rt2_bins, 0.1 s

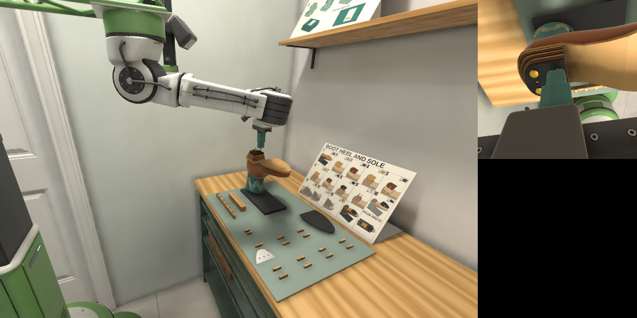R 827 164 1070, 0 0 -100, 0 -100 0, 0. Base. Camera 286 -680 1365, 42 84 -35, 90 -44 2

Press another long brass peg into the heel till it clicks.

0 128 128 124 128 128 128 254 128 128 128
